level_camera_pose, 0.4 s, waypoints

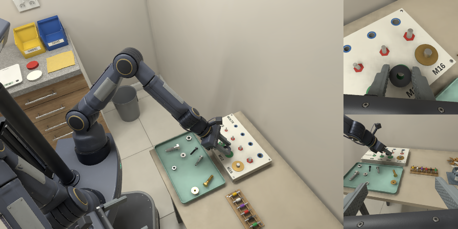R -200 760 292, 76 34 56, 61 -6 -79, 110. L 128 954 633, 66 73 -19, -29 0 -96, 36. Base. Camera 1023, -8 75 66, 99 11 0
R450690323576534556561494421110 L532738408566573481471500404036 B500500500

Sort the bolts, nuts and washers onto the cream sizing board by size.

L534740407566572481471500404000
